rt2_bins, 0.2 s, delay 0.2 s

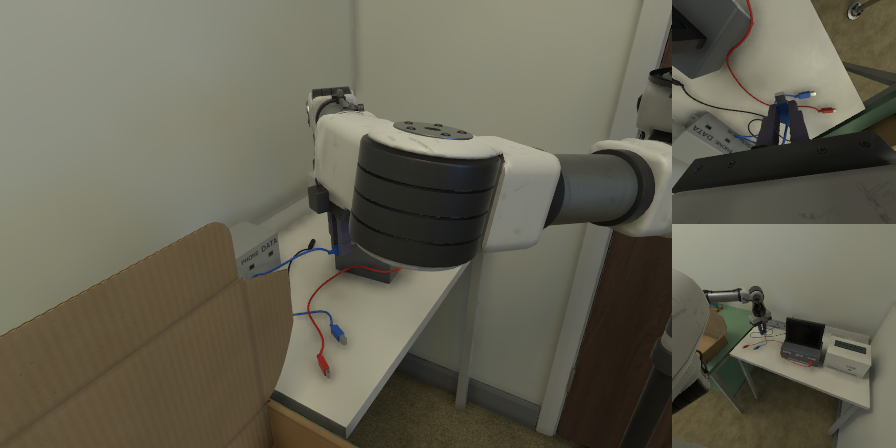R 663 -69 145, -2 0 -100, -75 66 1, 14. Base. Camera 456 534 520, 30 -83 -46, -95 -31 -4

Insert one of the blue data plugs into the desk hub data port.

0 145 119 134 128 127 184 244 128 128 128
